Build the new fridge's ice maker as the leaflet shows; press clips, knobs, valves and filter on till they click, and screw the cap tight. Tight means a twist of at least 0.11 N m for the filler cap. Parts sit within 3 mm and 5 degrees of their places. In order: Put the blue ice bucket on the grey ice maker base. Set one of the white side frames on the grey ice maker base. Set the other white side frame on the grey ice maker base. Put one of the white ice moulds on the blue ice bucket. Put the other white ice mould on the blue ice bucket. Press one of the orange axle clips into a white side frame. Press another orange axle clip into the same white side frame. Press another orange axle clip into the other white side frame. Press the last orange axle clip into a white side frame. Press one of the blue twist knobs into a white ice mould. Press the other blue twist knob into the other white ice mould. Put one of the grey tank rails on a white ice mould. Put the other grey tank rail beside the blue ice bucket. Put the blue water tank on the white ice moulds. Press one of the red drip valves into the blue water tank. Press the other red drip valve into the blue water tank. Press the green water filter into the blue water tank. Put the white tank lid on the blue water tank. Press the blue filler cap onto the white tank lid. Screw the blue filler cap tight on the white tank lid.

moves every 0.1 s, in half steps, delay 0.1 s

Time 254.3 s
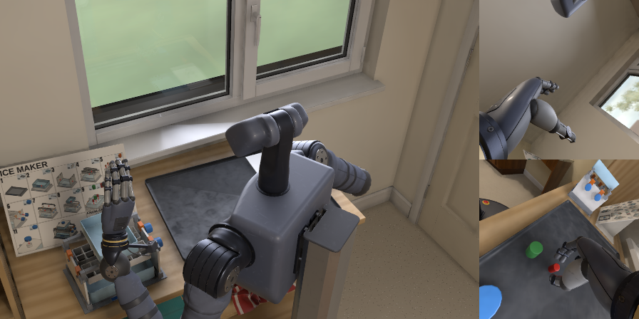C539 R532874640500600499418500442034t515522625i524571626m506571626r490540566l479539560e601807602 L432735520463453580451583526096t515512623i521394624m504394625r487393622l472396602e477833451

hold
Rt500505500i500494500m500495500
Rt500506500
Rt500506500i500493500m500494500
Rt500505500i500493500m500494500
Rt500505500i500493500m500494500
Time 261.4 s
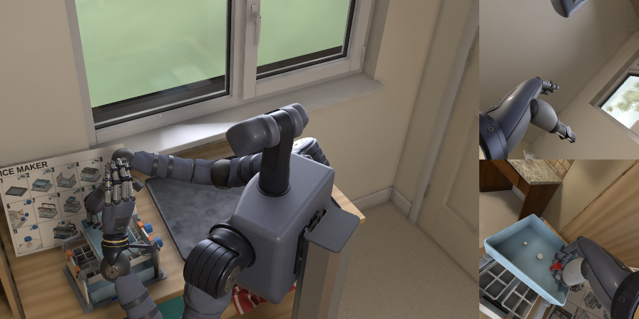C539 R404835573500600499426499432008t515534624i524556625m505559625r489543556l478542551e497802599 L433735519463453580451583526096t515512623i521394624m504394625r487393622l472396602e477833451

hold
hold
hold
hold
hold
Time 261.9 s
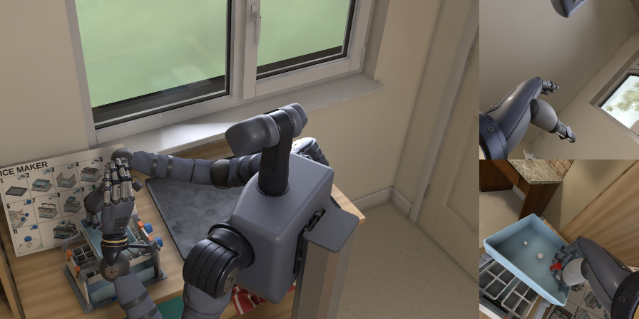C539 R404834573500600499426499432008t515534624i524556625m505559625r489543556l478542551e497802600 L432735520463453580451583526096t515512623i521394624m504394625r487393622l472396602e477833451

Rt501518494
R500498500t500509497i498495498m500496498
Rt500499500i500501500m500501500
Rt500499500i500502500m500502500
Rt500498500i500502500m500503500
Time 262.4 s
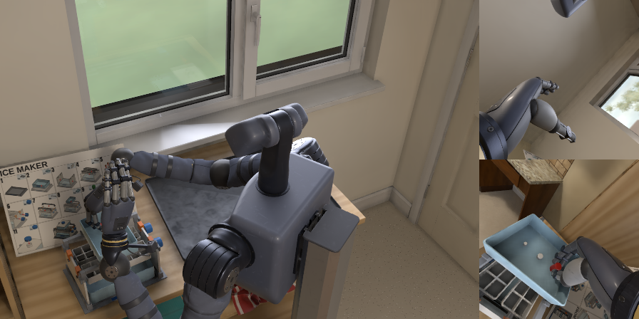C539 R404834573500600499426499432011t515533624i524558626m505560625r489543556l478542551e497802600 L432735519463453580451583526096t515512623i521394624m504394625r487393622l472396602e477833451

Rt500497500i500503500m500503500
Rt500491500i500510500m500508500r500499502l500499502
Rt500491500i500512500m500509500r501497504l500499503
Rr500498506l501497504
Rm501503500r500499503l501499505
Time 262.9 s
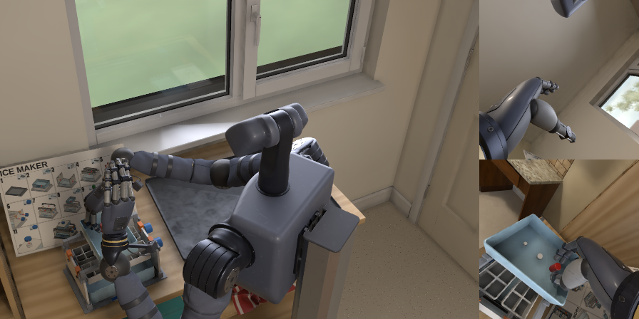C539 R404834573500600499426499432031t514524624i524569626m506569625r490541559l478540553e497801600 L432735519463453580451583526096t515512623i521394624m504394625r487393622l472396602e477833451

Rr500500502
Rr500500502l500500503
hold
Rr500500502l500500502
Rr500500502
Rr500500502
Rr500500502
hold
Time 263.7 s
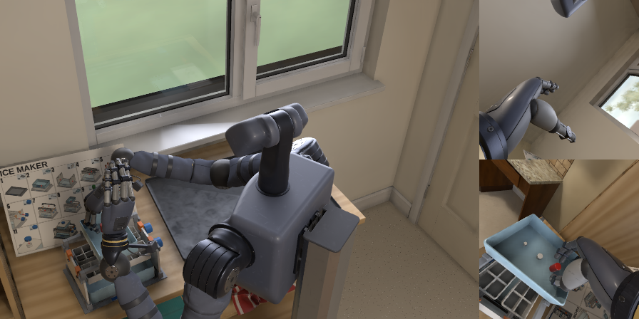C539 R404834573500600499426499432034t514522624i524572626m506571625r490540565l478539559e497801600 L432735519463453580451583526096t515512623i521394624m504394625r487393622l472396602e477833451

R501484498
R503458499
R519440512500502500500
R546436529500506500500
R569446544500508500500
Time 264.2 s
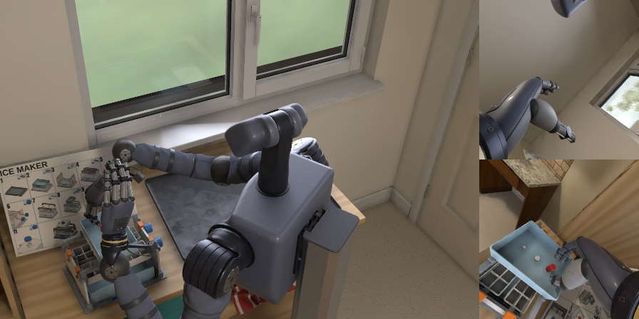C539 R407824575500600499426499433034t514522624i524572626m506571625r490540566l478539560e497800602 L432735519463453580451583526096t515512623i521394624m504394625r487393622l472396602e477833451

R583458553501506498500
R589472557499506497500
R590482555498506499500
R591492555499508497500
R592496556501508498500
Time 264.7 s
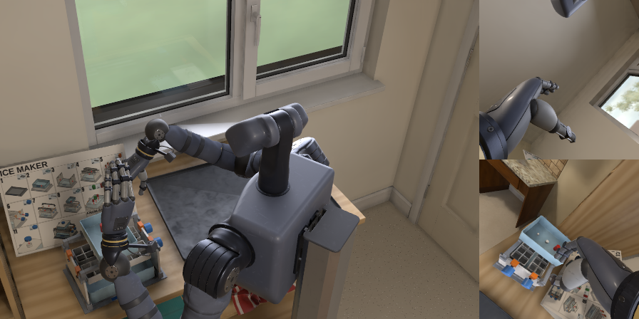C539 R430815589499600499421499438034t514522624i524572626m506571625r490540566l478539560e514803615 L432735520463453580451583526096t515512623i521394624m504394625r487393622l472396602e477833451

R594498557501506498500
R594500557499506497500
R591502558498506499500
R591502558498506499500
R592500556501508498500
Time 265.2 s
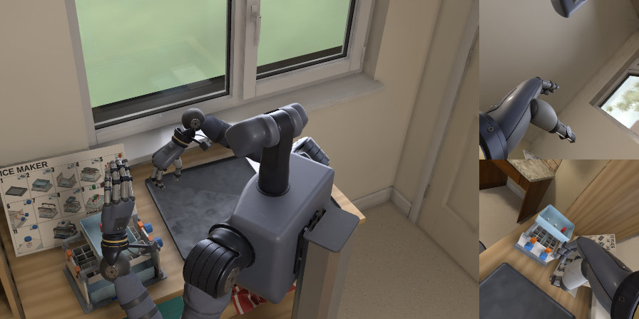C539 R455815605499600499417499444034t514522624i524572626m506571625r490540566l478539560e540805625 L432735520463453580451583526096t515512623i521394624m504394625r487393622l472396602e477833451

R592500556501508498500
R592500556498506499500
R591500558498506499500e602474501
R589500557501506498500e597472493
R591502555501506498500e593468488
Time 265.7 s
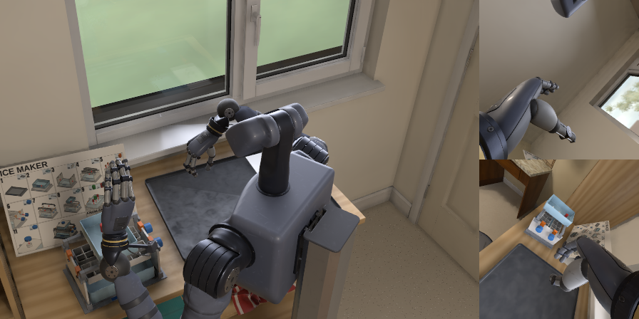C539 R480815621499600499414499450034t514522624i524572626m506571625r490540566l478539560e569799628 L432735520463453580451583526096t515512623i521394624m504394625r487393622l472396602e477833451

R591502555501508498500e588474480
R592502556501508498500e573488471
R591508558499506497500
R589516557498506499500
R587528553500508500500
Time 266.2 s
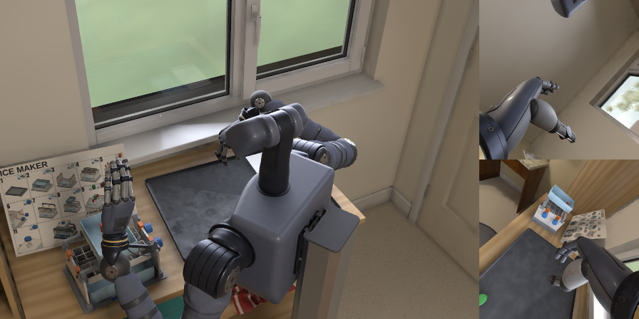C539 R505816637499600499411499455034t514522624i524572626m506571625r490540566l478539560e591795622 L432735519463453580451583526096t515512623i521394624m504394625r487393622l472396602e477833451

R587538553501508498500
R583548553499508497500
R578558549499508497500
R574566547501508498500
R572570543501506498500
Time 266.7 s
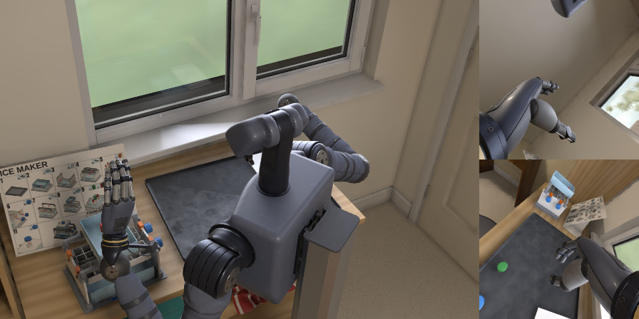C539 R527828651499600499408499462034t514522624i524572626m506571625r490540566l478539560e600800610 L432735519463453580451583526096t515512623i521394624m504394625r487393622l472396602e477833451

R570572542501506498500
R569572541501508498500
R569570541501508498500
R567570543501506498500
R567570543501506498500
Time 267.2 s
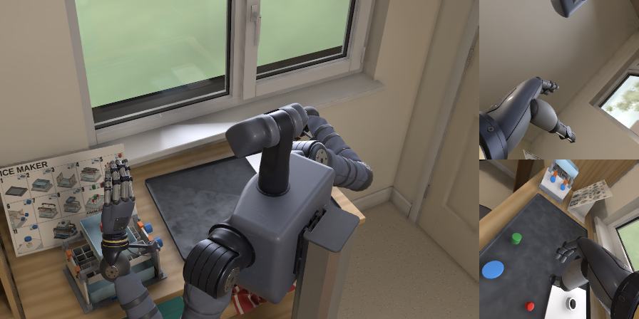C539 R547847663500600499405499468034t514522624i524572626m506571625r490540566l478539560e602804604 L432735519463453580451583526096t515512623i521394624m504394625r487393622l472396602e477833451

R566568542501506498500
R558558535501506498500
R547546527501506498500
R529528518
R510510506
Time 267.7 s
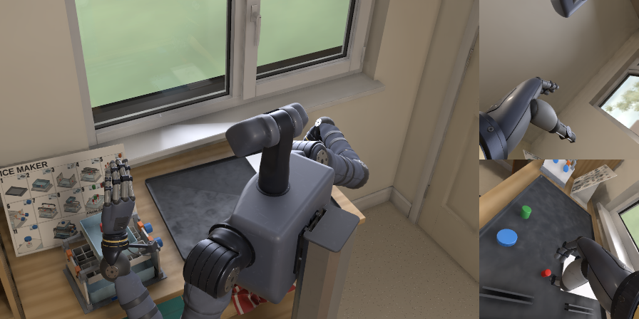C539 R562863672500600499404500473034t514522624i524572626m506571625r490540566l478539560e600804607 L432735520463453580451583526096t515512623i521394624m504394625r487393622l472396602e477833451

hold
hold
hold
R500502500
R500516500
R501530498501502503500
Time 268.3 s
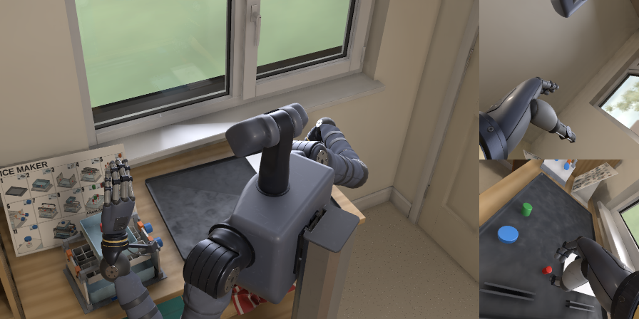C539 R563864673500600500404500473034t514522624i524572626m506571625r490540566l478539560e599804608 L432735520463453580451583526096t515512623i521394624m504394625r487393622l472396602e477833451

R499534497
R498532499
R499528502
R500526500
R500516500
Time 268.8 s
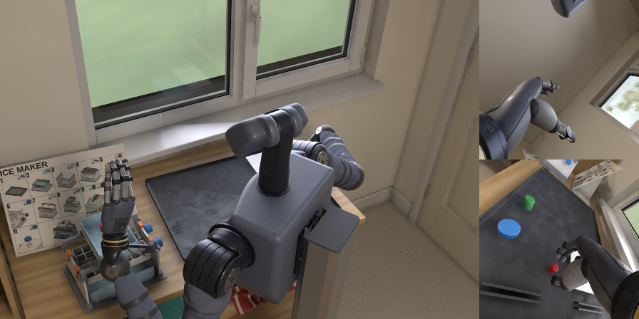C539 R563872672499600500403499474034t514522624i524572626m506571625r490540566l478539560e596806608 L432735520463453580451583526096t515512623i521394624m504394625r487393622l472396602e477833451

hold
hold
Rt501504500i499495500m500496500
Rt501505500i499494500m500495500
Rt500505500i500494500m500495500
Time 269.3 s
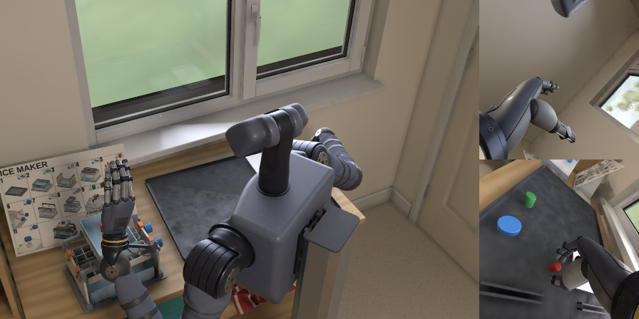C539 R563874672499600500403499474030t515524624i524569626m506569625r490540566l478539560e595807608 L432735519463453580451583526096t515512623i521394624m504394625r487393622l472396602e477833451

Rt500504500i500494500m500495500
Rt500504500i500494500m500495500
Rt500504500i500494500m500495500
Rt500504500i500493500m500495500
Rt500504500i500493500m500495500
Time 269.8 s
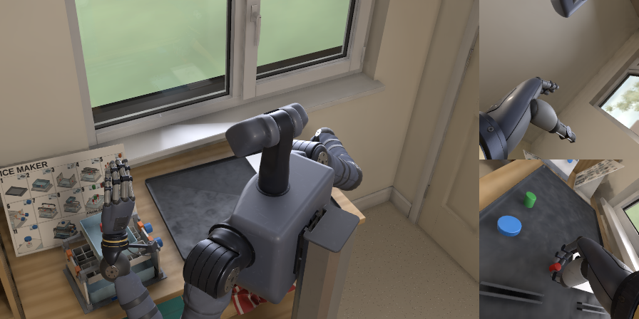C539 R563874672499600500403499474015t515531624i524560626m506561625r490540566l478539560e595807608 L432735520463453580451583526096t515512623i521394624m504394625r487393622l472396602e477833451

Rt500499500m500495500
Rt500504499i499496499m500498499
Rt501513496i499494497m499496497r500500498l501500498
Rt502521493i498492496m499494496r500500497
Rt503522492i498490496m499492496r500500497l501500497
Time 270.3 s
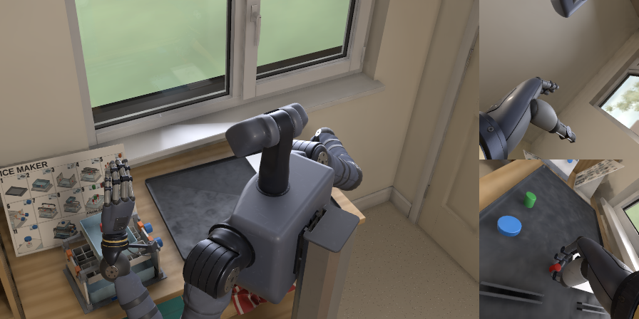C539 R563874672499600500403499474010t515532624i524556626m506558625r490540565l479539559e595807608 L432735520463453580451583526096t515512623i521394624m504394625r487393622l472396602e477833451

Rt503520493r500500497
Ri497489496r500500497l501500498
Rr500500497l500500498
Rr500500497l500500498
R500496500
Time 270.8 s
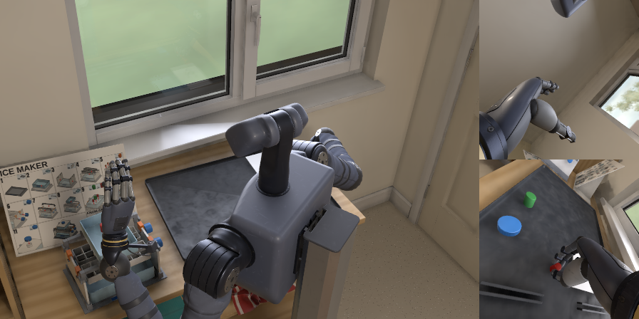C539 R563874672499600500403499474009t515533624i523556626m505558625r490540561l479540555e595807608 L432735520463453580451583526096t515512623i521394624m504394625r487393622l472396602e477833451

R498472499r500501497l500501498
R493446493
R470432476500498500500
R447430457t502519493r500501499l500501498
R436432448500498500500e525498471
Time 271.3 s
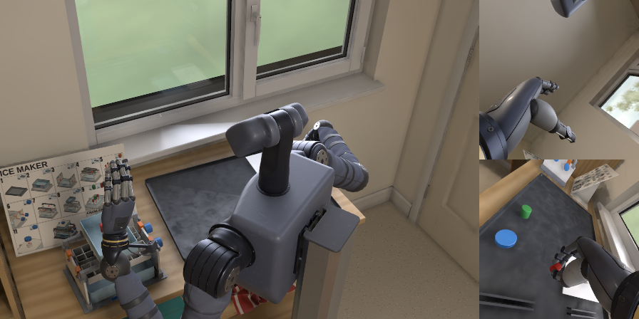C539 R558862669499600500404500473009t515533624i523556626m505558625r490541557l479541553e599805605 L432735520463453580451583526096t515512623i521394624m504394625r487393622l472396602e477833451

R433434445500498500500
R431434444t502518494i498488495r499501499
R431434444497498501500
R431436444
R430436446499498502500
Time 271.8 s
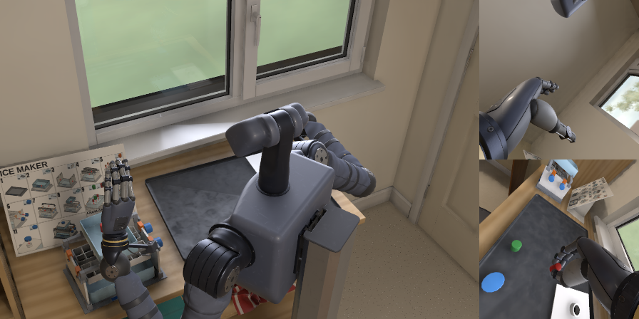C539 R540844654500600500404500472008t515533624i524556626m505558625r490542556l478541551e604805599 L432735520463453580451583526096t515512623i521394624m504394625r487393622l472396602e477833451

R430434446499496502500
R431434444
R429438443
R428444442500498500500
R424452440
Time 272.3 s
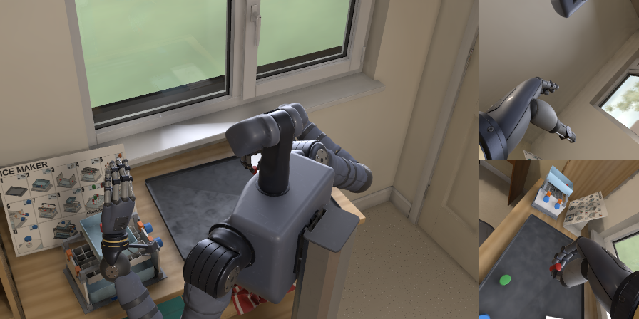C539 R520827638500600500405500470008t515533624i524555626m505558625r490542556l478541551e602804603 L432735520463453580451583526096t515512623i521394624m504394625r487393622l472396602e477833451

R421460438499498502500
R419470434
R417478433499498502500
R414486434
R413494433499498502500
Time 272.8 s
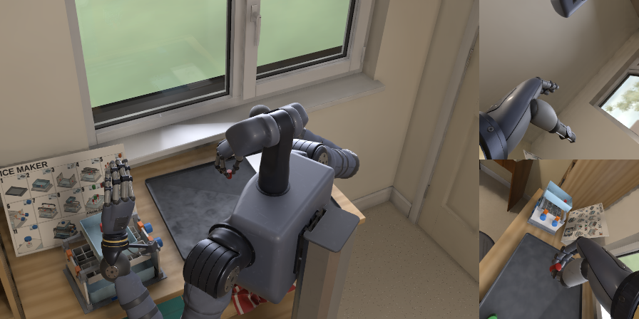C539 R499818620500600500405501468008t515533624i524555626m505558625r490542556l478541551e593801616 L432735519463453580451583526096t515512623i521394624m504394625r487393622l472396602e477833451

R413498433e416518535
R413498433499498502500e400536519
R411500431e390540506
R411500431501498503500e387540495
R412500430
